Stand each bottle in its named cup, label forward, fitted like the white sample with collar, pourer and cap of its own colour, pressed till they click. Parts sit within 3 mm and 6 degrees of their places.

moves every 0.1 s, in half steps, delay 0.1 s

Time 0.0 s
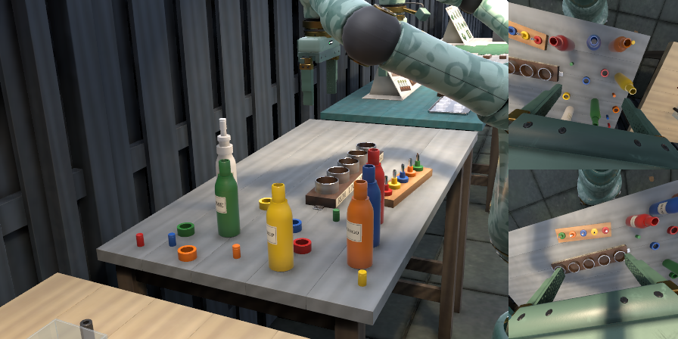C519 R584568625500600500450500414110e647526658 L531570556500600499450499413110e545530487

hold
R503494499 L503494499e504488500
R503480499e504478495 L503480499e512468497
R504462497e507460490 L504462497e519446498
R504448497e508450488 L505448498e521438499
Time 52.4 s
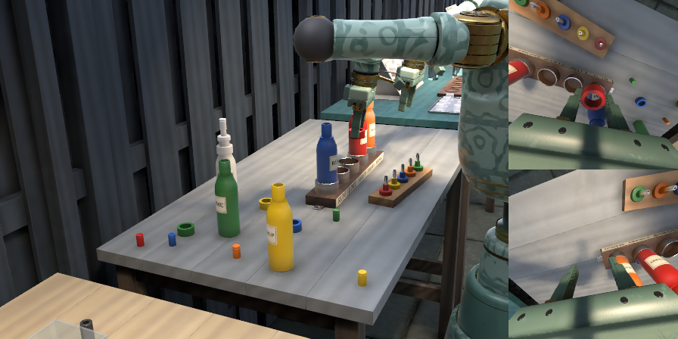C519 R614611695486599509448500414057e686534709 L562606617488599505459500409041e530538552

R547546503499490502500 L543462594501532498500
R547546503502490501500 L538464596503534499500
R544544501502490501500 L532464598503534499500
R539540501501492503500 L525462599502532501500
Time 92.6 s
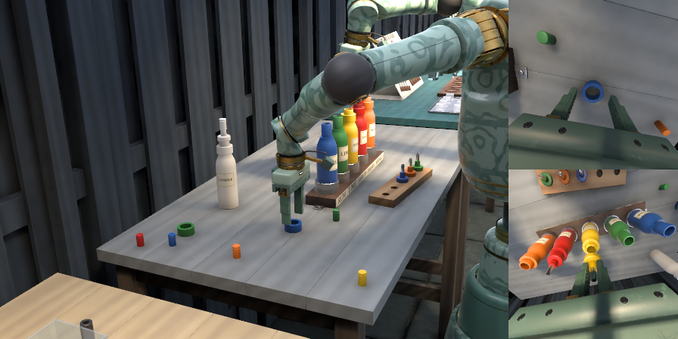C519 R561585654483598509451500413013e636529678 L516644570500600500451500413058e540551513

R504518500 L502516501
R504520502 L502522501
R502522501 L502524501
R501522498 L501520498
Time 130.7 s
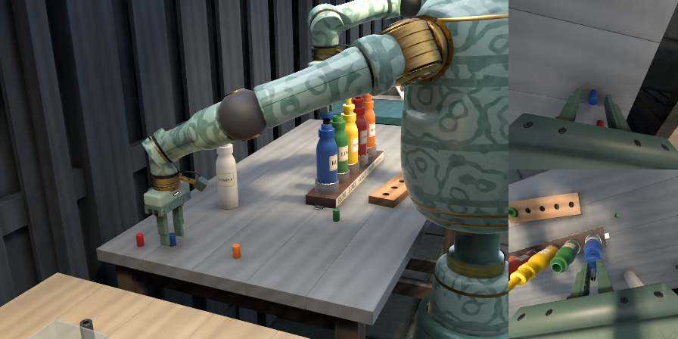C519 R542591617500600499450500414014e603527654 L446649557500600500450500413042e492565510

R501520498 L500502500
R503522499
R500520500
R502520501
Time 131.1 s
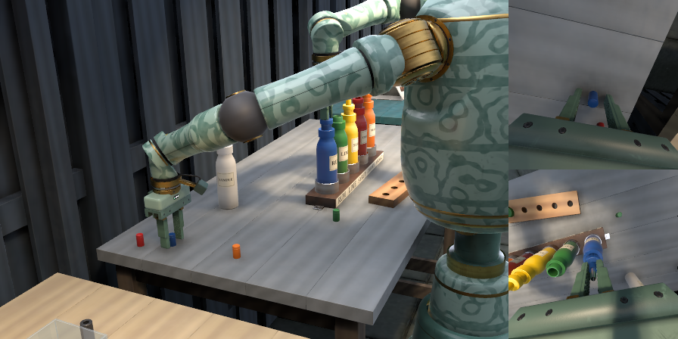C519 R542595617500600500450500414014e603529654 L446650557500600500450500413042e492565510

hold
R502510501
R502502501
R501500498
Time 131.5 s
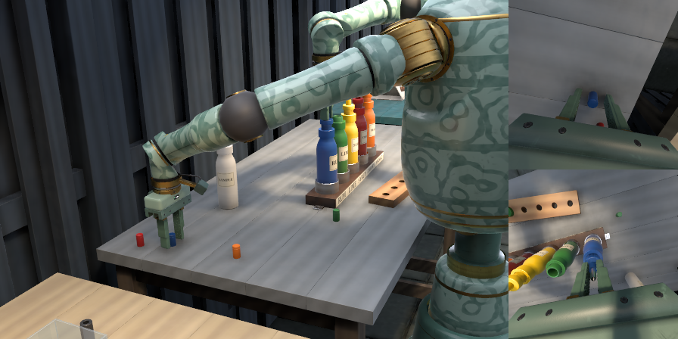C519 R542595617500600500450500413014e603529654 L446650557500600500450500413042e492566510

hold
hold
R502500501
R502500501500498500524 L500500500500500500460
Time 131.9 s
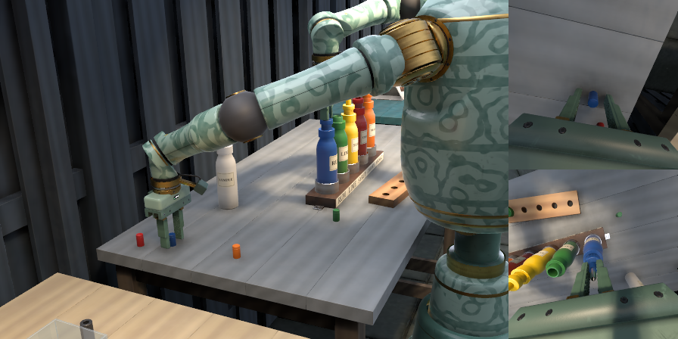C519 R542595617500600500450500414014e602529654 L446650557500600500450500413042e492566510

L500500500500500500460
L503498499500500500467
L503498499
R501496498
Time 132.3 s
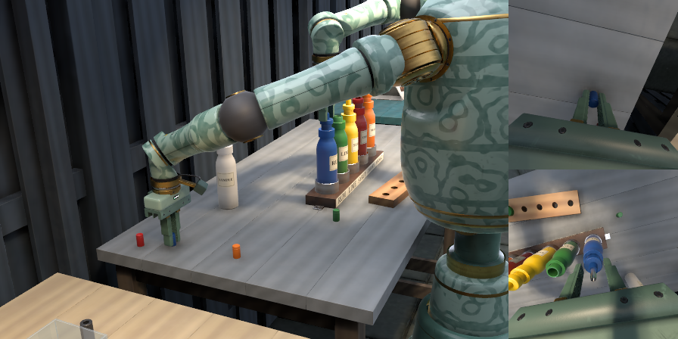C519 R542595617500600500451500413038e603529654 L446650557500600500450500413016e492566510

R500492500 L500490500
R500484500 L502476501
R502468501 L509456504
R503452499 L522442511500502500500
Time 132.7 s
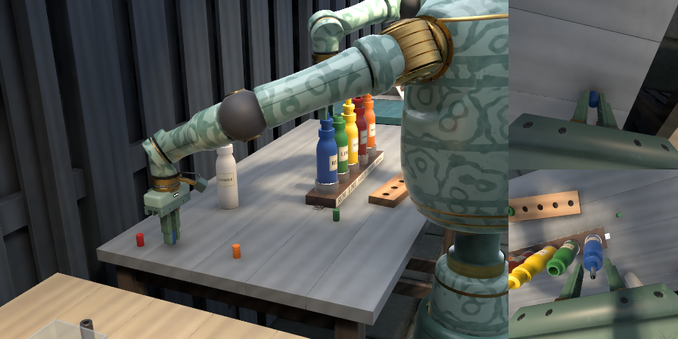C519 R542593617500600500451500413038e603527654 L446647557500600500450500413016e492563508

R505442503500502500500 L544436524500506500500e494460477
R514444507 L565436536498510499500e495464482
R531458518500504500500 L578438545499512497500
R549480526500504500500e542490532 L583440549499514497500
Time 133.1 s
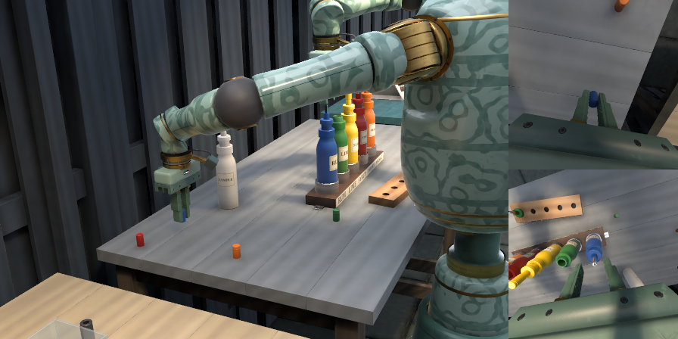C519 R543582617500600500450500414038e605521654 L454636562499600500447500415016e491557504

R565504532500506500500e554508544 L583440549501514498500
R573522538500508500500 L585442550500512500500
R573538538501508498500 L585440548500512500500
R572550535501508498500 L585442548499514497500
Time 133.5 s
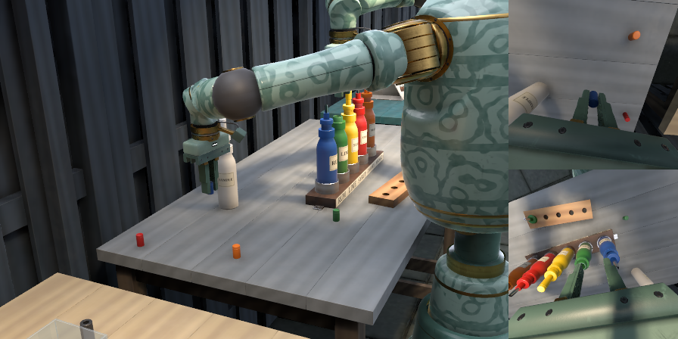C519 R555582624499600500446499416038e616521663 L470623572499600500439500421016e490553504

R570554534500508500500 L584442547499514497500
R567554535498508499500 L583442549499512497500
R569552536499506497500 L583440549498512499500
R570552534501506498500 L585440548498514499500
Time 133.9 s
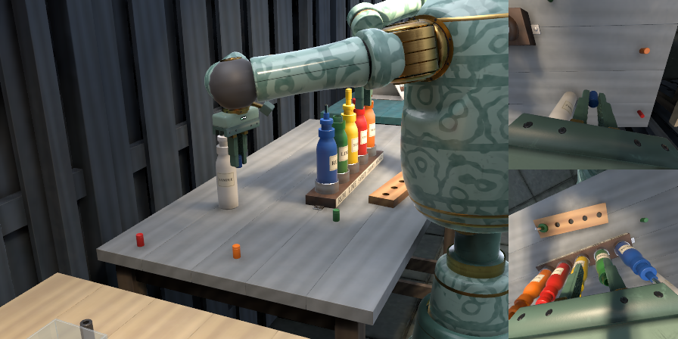C519 R570593632499600500441499419038e630527671 L487611582500600500432500427016e489549510

R568552533500508500500 L585442548501514498500
R568554533500508500500 L584442547501512498500
R567554535500506500500 L582442547501512498500
R567552535500508500500 L582442547498514499500
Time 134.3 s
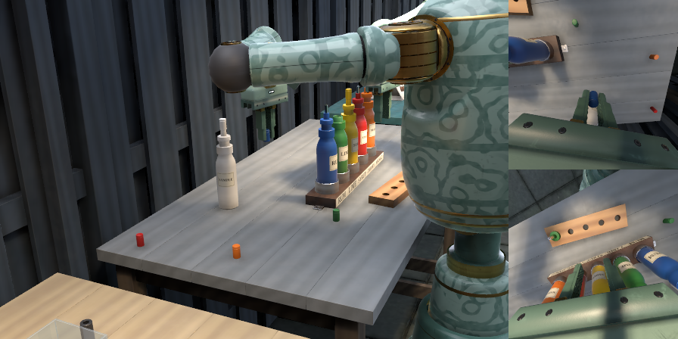C519 R586606640500600500437500422038e648535676 L507597594500600500425500434016e489541525

R568552533500508500500 L584442547498514499500
R568552533500508500500 L584442547500512500500
R567552535501506498500 L584442547501512498500
R565552532501506498500 L582448547501514498500
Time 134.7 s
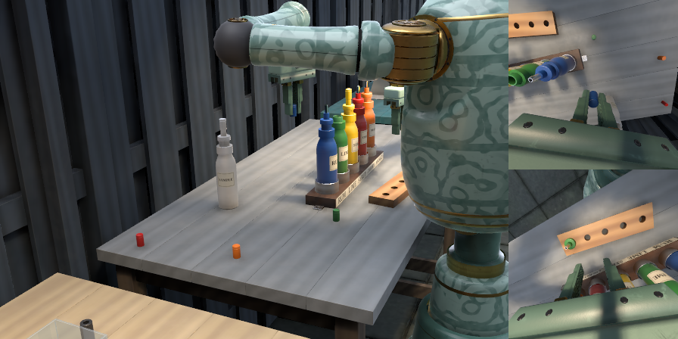C519 R598616647500600500433499426038e660539677 L522587603499600500420499441016e491534538

R556550527500506500500 L580468546501512498500
R545546522500506500500 L573490542500510500500
R526534515 L550508529500508500500
R513522506 L526516515
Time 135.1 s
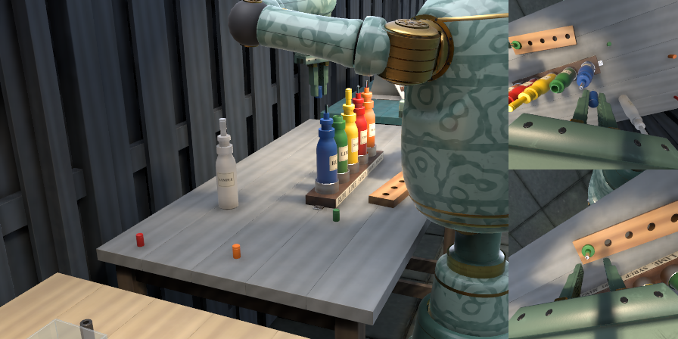C519 R610627653500600499430500429038e673544675 L538580613500600499415499448016e498527553

R504510500 L509514504501502498500
R501504498
R500500500
hold
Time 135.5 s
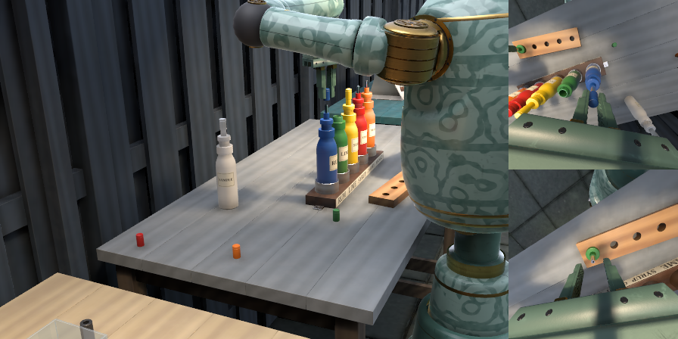C519 R612630653500600500430500429038e674545675 L542582615500600500414500450016e500529556

R500500500
R501514498 L498504499
R501532498 L497510501
R503544499 L499516502
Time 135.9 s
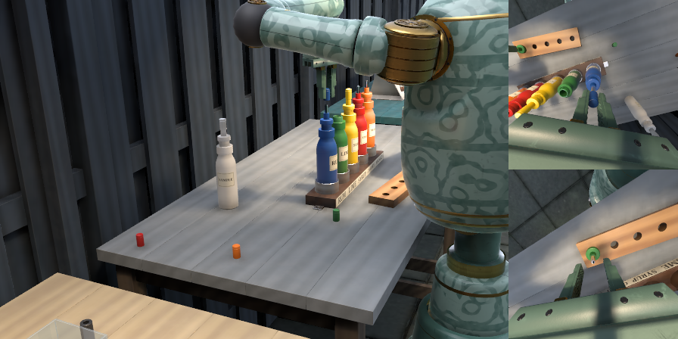C519 R612631654500600500430500429038e674546675 L542582615500600500414500450016e500529556

R501548498 L501518503e497520501
R501540498 L500518500e497522501
R501528498 L501518498
R501514498 L501522498
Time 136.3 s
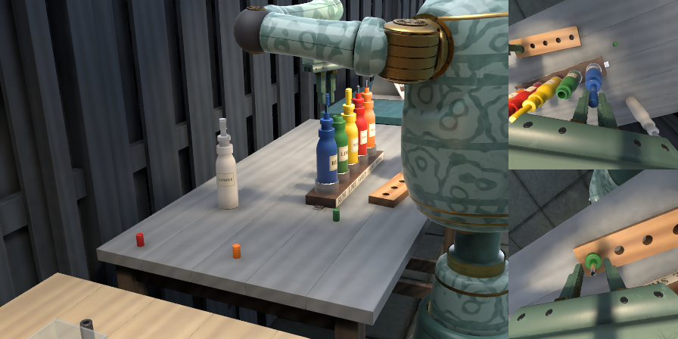C519 R612641654501600500430500429038e671550675 L541586615500600500414500450016e499532557

R500504500 L500522500
L500524500
L500522500
L501518498
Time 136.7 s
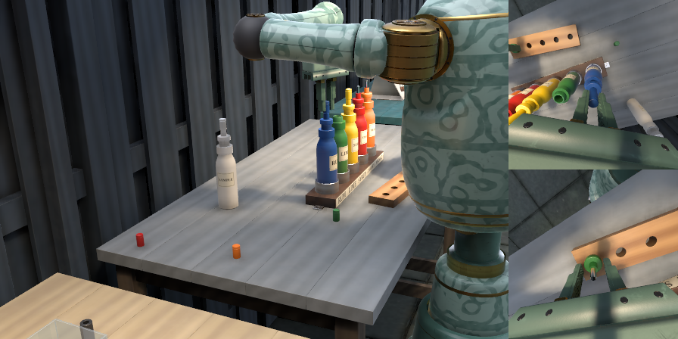C519 R612643654500600500430500429038e671552675 L541590615500600500414500450016e499536557

hold
L498510499
L498504499
hold
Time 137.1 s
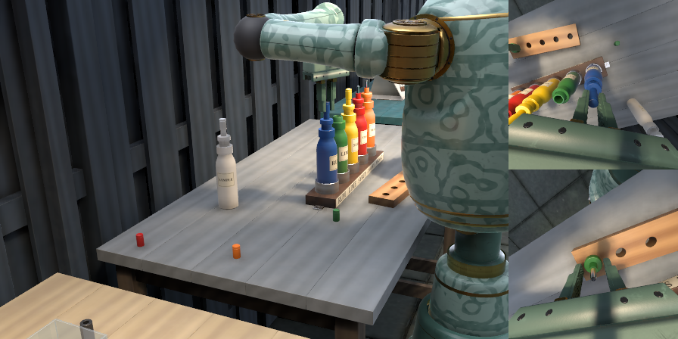C519 R612643653500600500430500429038e671552675 L542591615500600500414500450016e499535557

L500502500
hold
hold
R500500500500500500463 L500502500500500500526
hold
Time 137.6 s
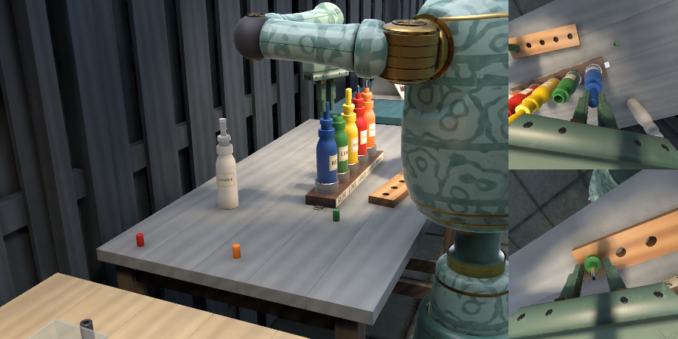C519 R612643654500600500430500429032e671552675 L541591615500600500414500450016e499535557

hold
L501500498
R500496500 L501494498
R500494500 L501484498
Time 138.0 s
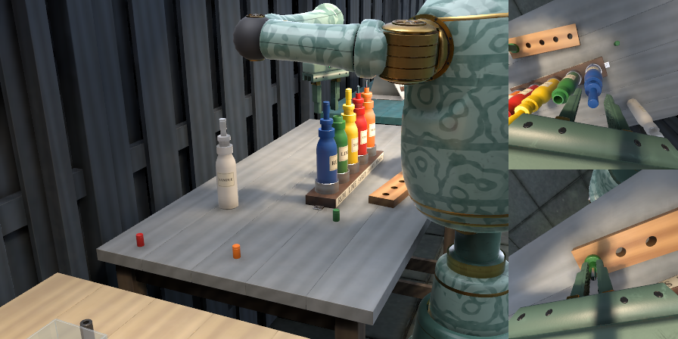C519 R612643654500600500430500429013e671552675 L542591615500600500414500450042e499536557

R500486500 L498466499
R501478498 L498448499
R501468498 L488444492502498501500
R501460498 L470454483504496502500
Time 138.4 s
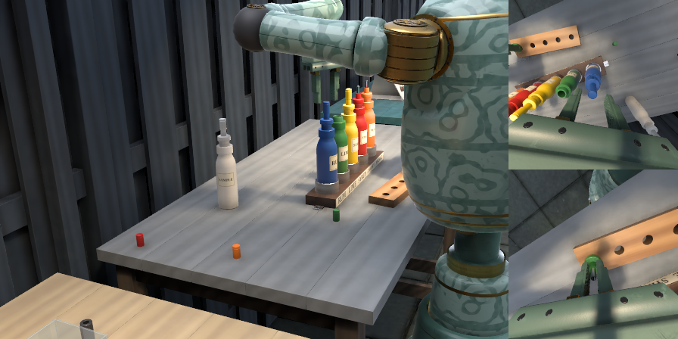C519 R612639654500600500430500429013e672550675 L541583615500600500414500450042e499531556

R493454496 L446472474504494502500e474492449
R478450494500498500500 L423492462505490503500e468510433
R465450490500496500500 L412516457507488504500e465524421
R458450486500494500500 L407534457506488505500e468538420
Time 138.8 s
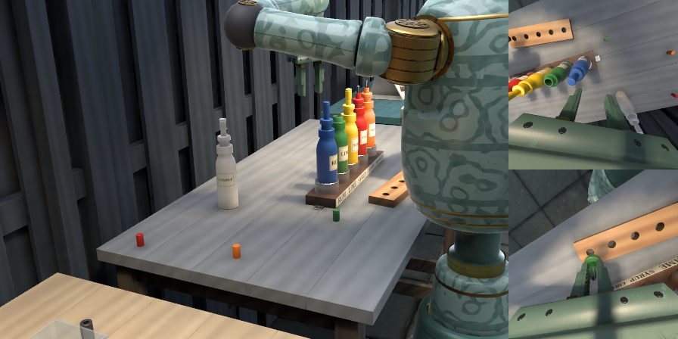C519 R608628653500600500431500428013e671545676 L526580608498600505417501444042e493530542

R454454484500494500500 L410544456506488505500
R452456485500494500500 L412550457506488505500
R452454485500494500500 L413550460507488508500
R452454485500494500500 L412552457505488507500
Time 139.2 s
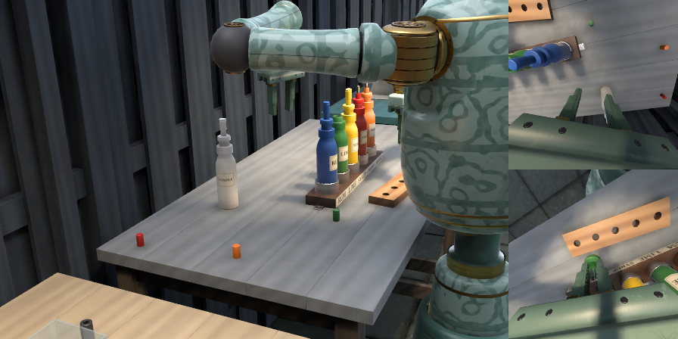C519 R600620650500600500433500425013e664542677 L510588600494599508422501438042e489537529

R452454485500494500500 L412550457505488507500
R452454485500494500500 L412550457506488505500
R452454485500494500500 L414550458506488505500
R453456486500494500500 L412550457507488508500
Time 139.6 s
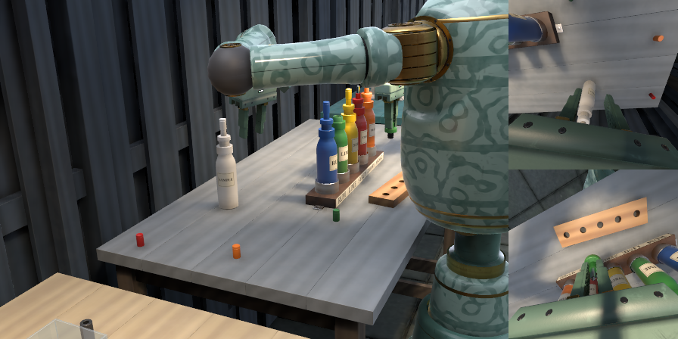C519 R589610647500600500437500423013e653537677 L491599591490599512427501431042e488545514

R454454484500494500500 L411550459507488508500
R452454483500494500500 L412550457505490507500
R452454485500494500500 L414548458505490507500
R452456485500494500500 L413548460507488508500
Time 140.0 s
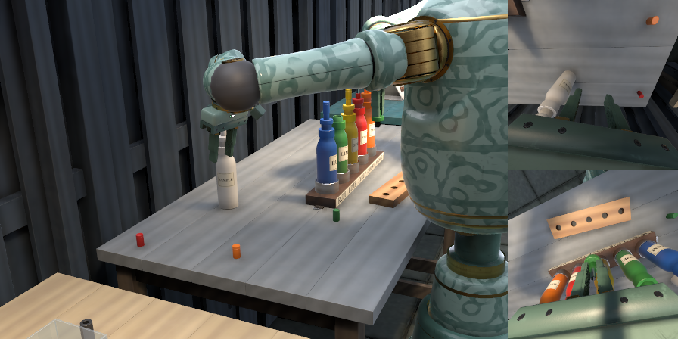C519 R579600643500600500440500420013e643531675 L473610582484598515433500426042e490550503

R452454485500494500500 L411550459507488508500
R452454485500494500500 L412550457505488507500
R452456485500494500500 L414550458505488507500
R450458484500492500500 L413550460507488508500
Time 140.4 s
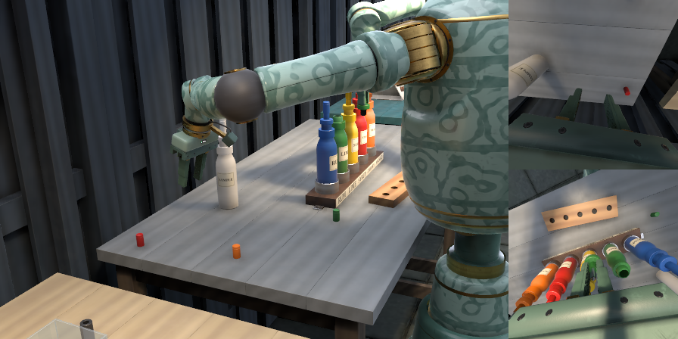C519 R569591640500600500444500417013e634526672 L454621573478596517439500421042e492553498

R450466484502492501500 L411550459507488508500
R448478484501494503500 L411550459505488507500
R452490485499494502500 L416548461505488509500
R461500490 L427548467505490509500
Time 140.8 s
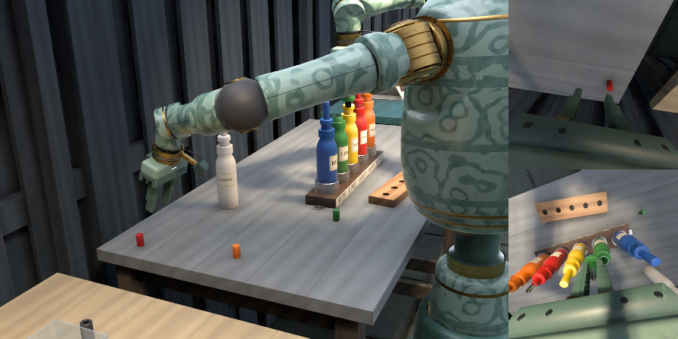C519 R558585637500600500448500415013e624522667 L436632563472594518446500416042e492557498

R472506493500496500500 L445542475504492506500
R485506495 L469534487
R493504496 L488520497e499506515
L497508501502498501500
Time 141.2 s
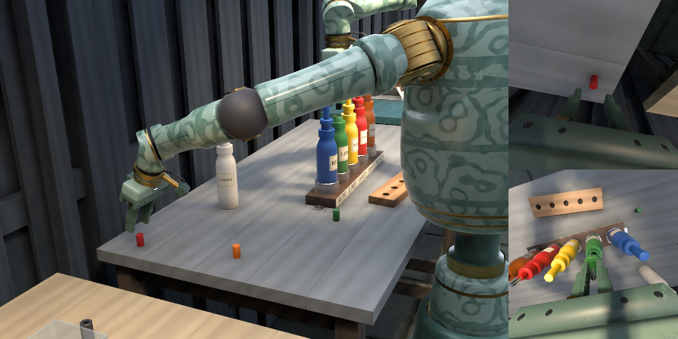C519 R552585635500600500450500413013e618522664 L425640558468593518450500414042e493562502

hold
hold
hold
hold
R498506499 L504510502
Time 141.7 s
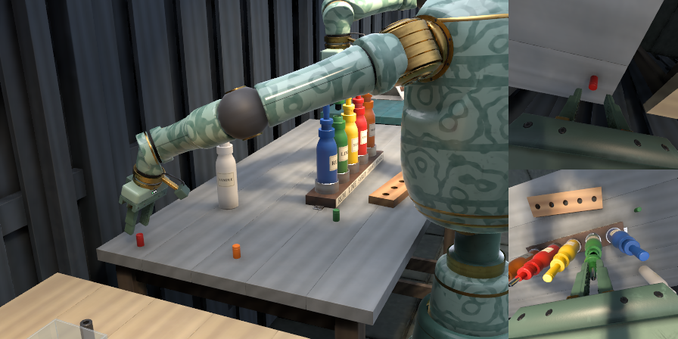C519 R552586635500600500450500413013e618522664 L425641559468593519450500413042e492562503

R498516499 L505522503
R498520499 L504534502
R500520500 L502536501
R500522500 L502528501
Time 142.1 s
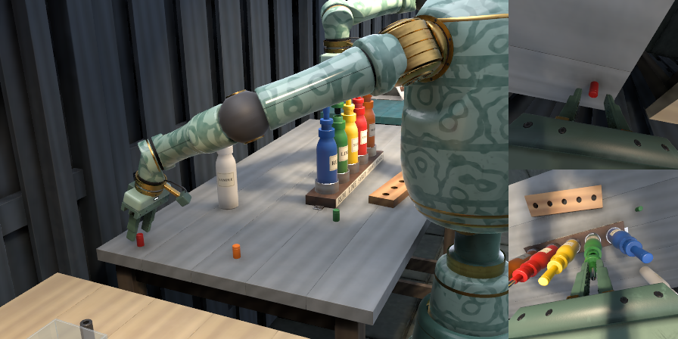C519 R552589635500600500450500413013e617524664 L426646559468593519450500413042e493564505

R501522498 L502518501
R501520498 L502510501
R503520499
R502522501
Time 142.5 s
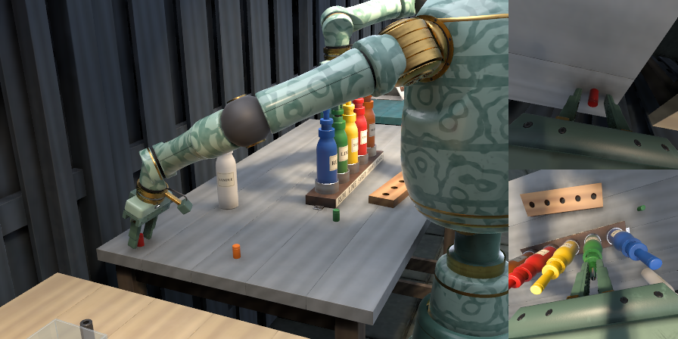C519 R552594635500600500450500413013e616527664 L426650559468593519450500413042e493567507

R500520500
R500520500
R500518500
R500510500
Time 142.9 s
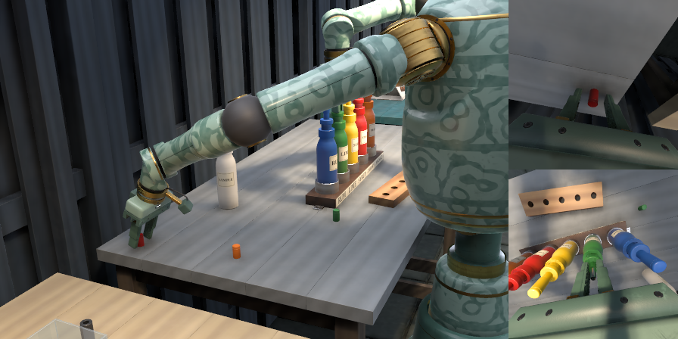C519 R552595635500600500450500413013e616528664 L426650559468593519450500413042e493567507

R502502501
R502500501
hold
R501498498
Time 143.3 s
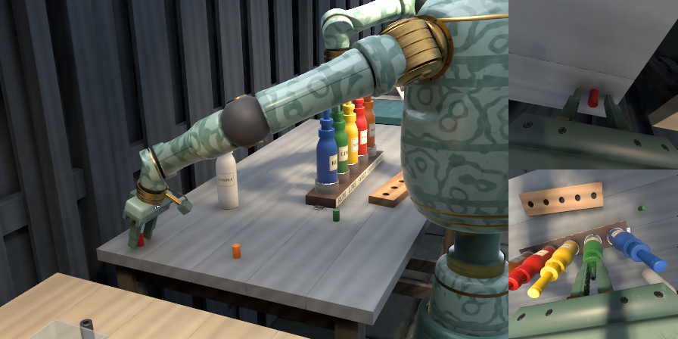C519 R552595636500600500450500413013e617528665 L426650559468593519450500413042e493567507

hold
R501498498500498500500
R500498500500488500500
R500500500500478500500 L501498498
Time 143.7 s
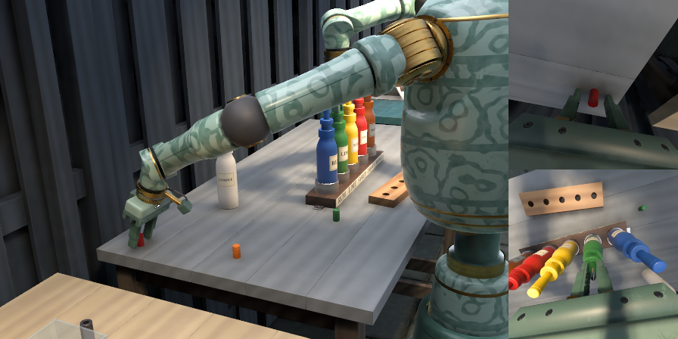C519 R552595635500600500451500413013e616527664 L426650559468593519450500413042e493567507

R503498499500474500500
R503498499500474500500
R501498498500484500500
R500498500500494500500
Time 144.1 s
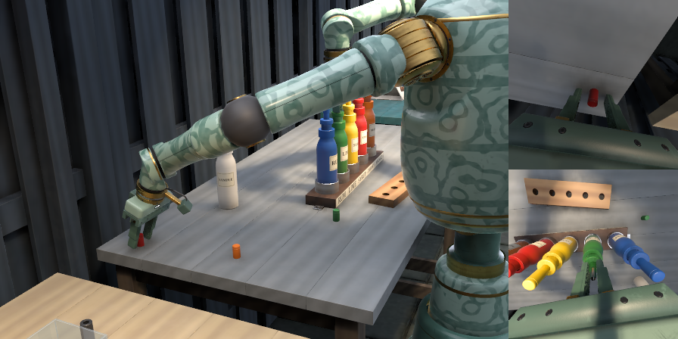C519 R552595635500600500468500405013e617527664 L426650559468593519450500413042e493567507

hold
hold
R503500499500500500529 L500498500500500500460
L500498500500500500460
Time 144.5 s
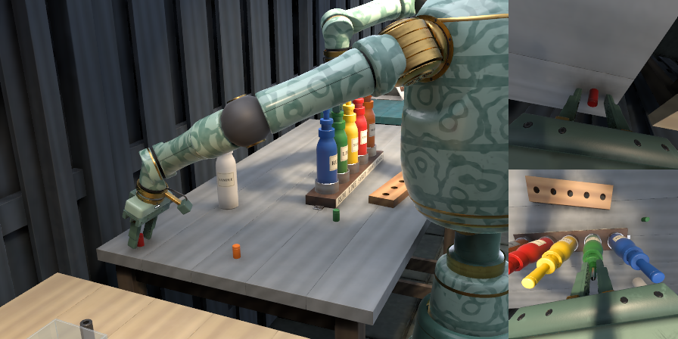C519 R552595635500600500469500405019e616527664 L426650559468593519450500413021e493567507

L502500501500500500479
R500498500
L501498498
R500494500 L501488498
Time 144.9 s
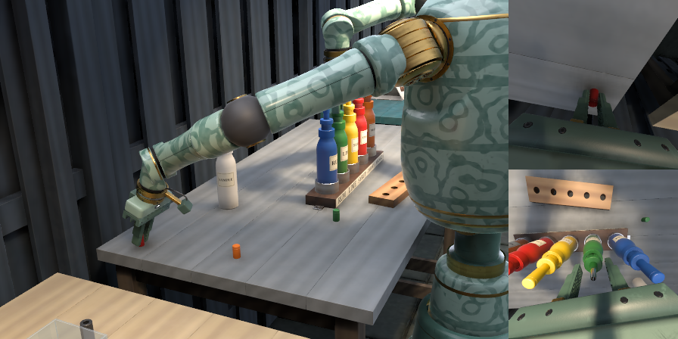C519 R552595635500600500469500405042e616527664 L426650559468593519450500413016e493567507

R501488498 L502476501
R501474498 L510456507500502500500
R503462499 L520442514500504500500
R504450502 L544442533500510500500
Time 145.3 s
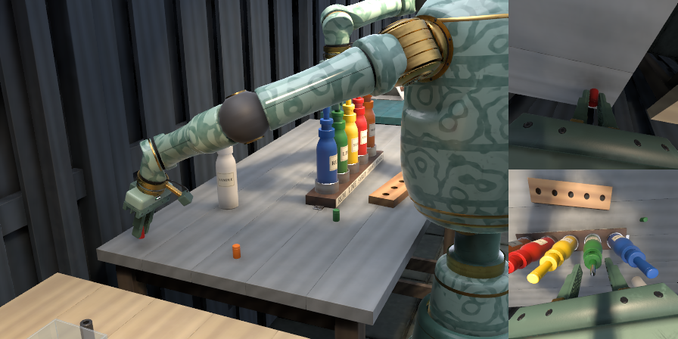C519 R552591635500600500469500405042e617525664 L427643560468593519450500414016e493564504

R507444504500502500500 L567450550500514500500
R514448511500504500500 L579454561500516500500
R526460519500508500500 L584456565500518500500e496480498
R541476531500512500500e544490519 L587456567498518499500
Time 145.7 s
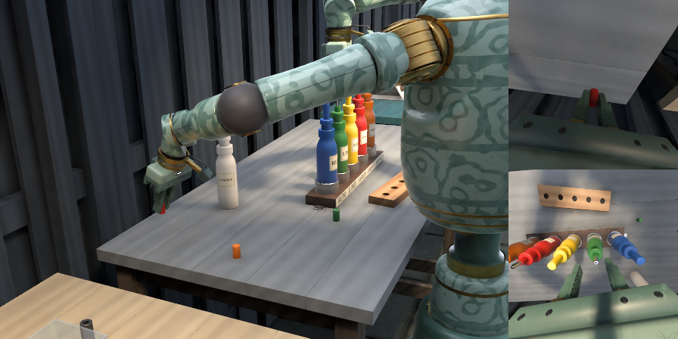C519 R554580637500600500467500406042e619519664 L441633571469593522442500419016e493559500

R554486540501516498500e558498526 L587456567498518499500
R562500546501518498500 L587458567501518498500
R562510546500518500500 L587458567501518498500
R559526542500516500500 L588456565501518498500
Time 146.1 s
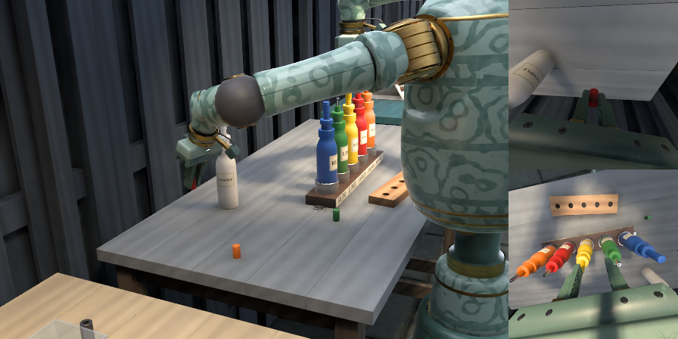C519 R565579645500600500456500410042e631518669 L458624585472593526432500427016e491557502

R558538541500516500500 L588456565500518500500
R554546540501516498500 L587458564500518500500
R552548539501514498500 L586456566498518499500
R550550538500514500500 L586456566498518499500
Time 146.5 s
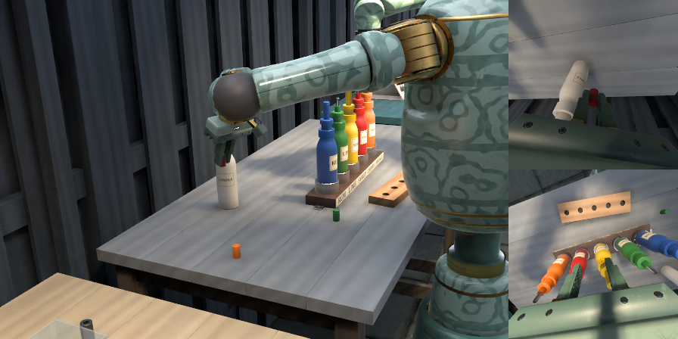C519 R577587654500600500446500416042e644522674 L476615599476593529423500436016e490556509

R550550538500514500500 L586456566500518500500
R552550539500516500500 L587456564500518500500e499482566
R553548537500516500500 L587458563501518498500
R551548536500514500500 L587458564501518498500
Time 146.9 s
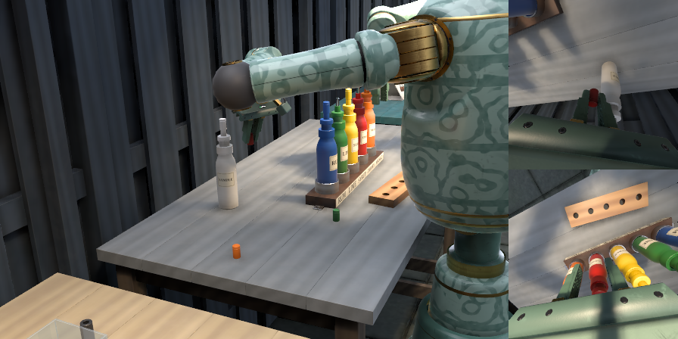C519 R587598663500600500437500422042e655528676 L494606613480593532415500447016e489554523

R550548538500514500500 L587456564500518500500
R550548538500514500500 L587456564500518500500
R552548539500516500500 L587456564500518500500
R552548539500516500500 L587456564501518498500
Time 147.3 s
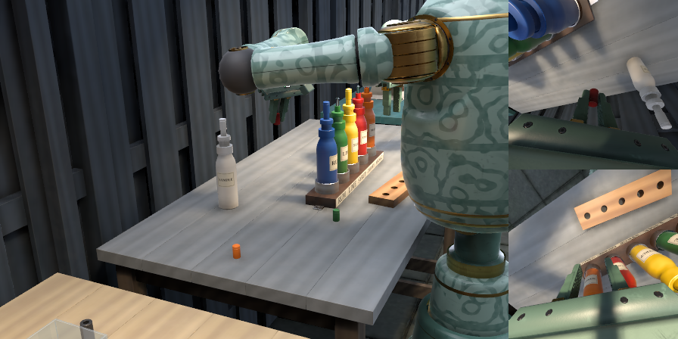C519 R598608671500600499429499429042e666534676 L512597627484593534409500459016e492549539

R550548538502514501500 L587456563501518498500
R551550536503514499500 L586456562500518500500
R550550538501516498500 L585456564502518501500
R550548538500516500500 L587456564502518501500
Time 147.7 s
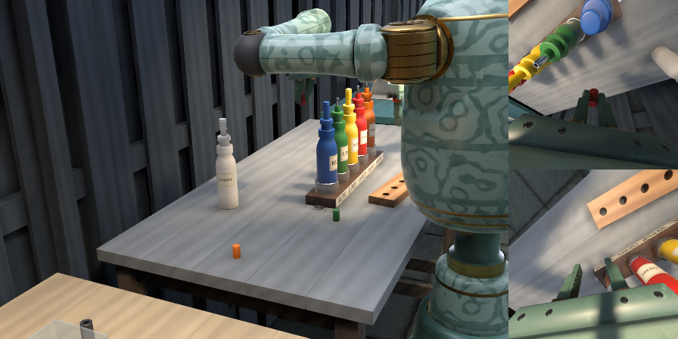C519 R610620680500600500421500439042e678541674 L532587642489593535404500472016e501542561

R550548538500514500500 L587458563501518498500
R552548539500514500500 L587460563501518498500
R550548538500516500500 L588468565501518498500
R551548536502516501500 L590480566502518501500
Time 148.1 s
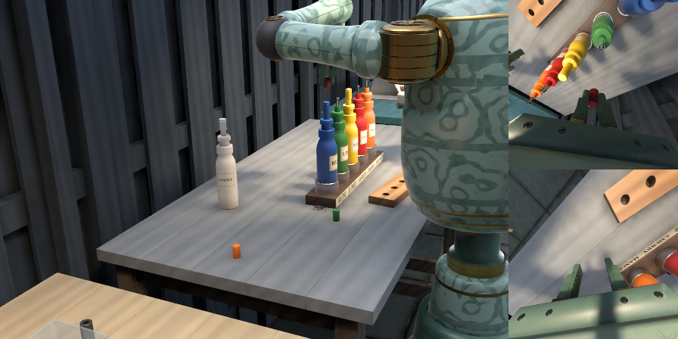C519 R620629687500600499416500446042e683544672 L548579654494593536401500483016e510538572

R548546534502514501500 L590492566502518501500
R541538529500512500500 L585500564503518499500
R532530525500510500500 L575506557503516499500
R521520517 L549516537503510499500
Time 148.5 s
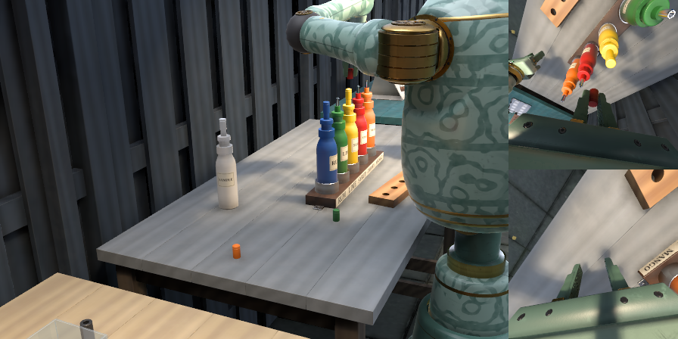C519 R629639694500600499411500455042e687547671 L567578668499593536400500496016e528537586

R514512509502504501500 L524520519
R505504503 L506514505502502501500
L500506500
hold
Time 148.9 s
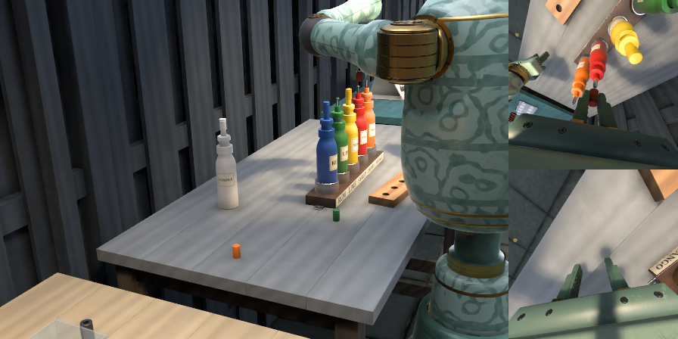C519 R632641696500600500410500457042e688548670 L572581672500593537400500500016e535539590

hold
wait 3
R498498499 L499498497
hold
hold
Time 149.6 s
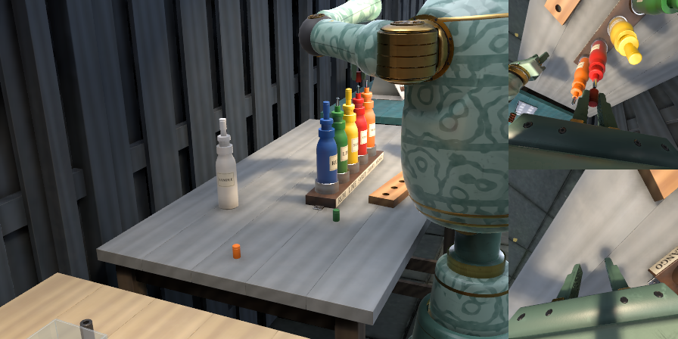C519 R632641696500600500410500457042e688548670 L571581672500593537400500500016e535540589

hold
L500504500
L499510502
L499514502
L500516500
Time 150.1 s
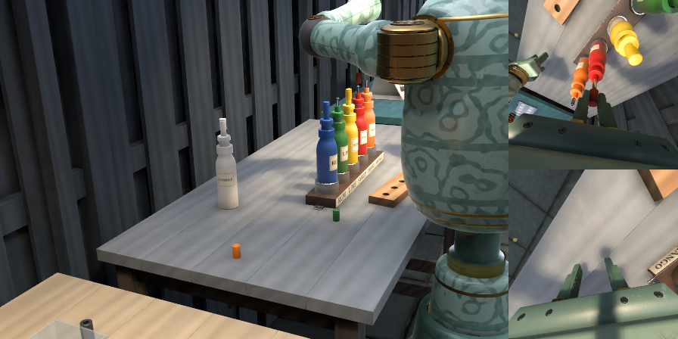C519 R632641696500600500410500457042e688548670 L571583672500593537400500500016e535540589

L501518498
L500520500
L500522500
L501522498
